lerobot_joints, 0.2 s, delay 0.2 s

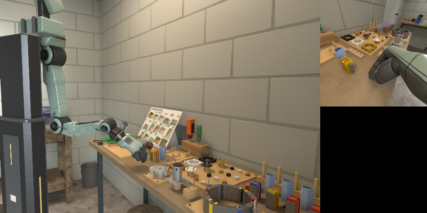R joints 87 1 99 15 -55 22, 200 -543 36, 48 -13 -87, -22 -97 3, 0, tips 19 44 148, 22 68 150, 8 52 77, -13 50 69. Torso joints 755. Base. Camera -816 -1155 431, 89 44 -9, 45 -89 1
{"j1.pos": 86.9, "j2.pos": 1.3, "j3.pos": 99.1, "j4.pos": 15.0, "j5.pos": -55.1, "j6.pos": 22.2, "grip.pos": 0, "thumb_x.pos": 19.3, "thumb_y.pos": 44.0, "thumb_z.pos": 148.1, "index_x.pos": 21.7, "index_y.pos": 67.8, "index_z.pos": 149.9, "middle_x.pos": 8.5, "middle_y.pos": 52.3, "middle_z.pos": 77.4, "ring_x.pos": -13.4, "ring_y.pos": 50.2, "ring_z.pos": 68.7, "t1.pos": 755.3, "forward.pos": 0.0, "left.pos": 0.0, "turn_left.pos": 0.0}

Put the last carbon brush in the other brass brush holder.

{"j1.pos": 72.5, "j2.pos": -6.0, "j3.pos": 110.0, "j4.pos": -2.0, "j5.pos": -56.7, "j6.pos": 44.9, "grip.pos": 0, "thumb_x.pos": 20.3, "thumb_y.pos": 51.9, "thumb_z.pos": 146.0, "index_x.pos": 22.7, "index_y.pos": 59.3, "index_z.pos": 147.0, "middle_x.pos": 8.5, "middle_y.pos": 54.3, "middle_z.pos": 75.4, "ring_x.pos": -13.4, "ring_y.pos": 52.2, "ring_z.pos": 67.7, "t1.pos": 755.4, "forward.pos": 0.0, "left.pos": 0.0, "turn_left.pos": 0.0}
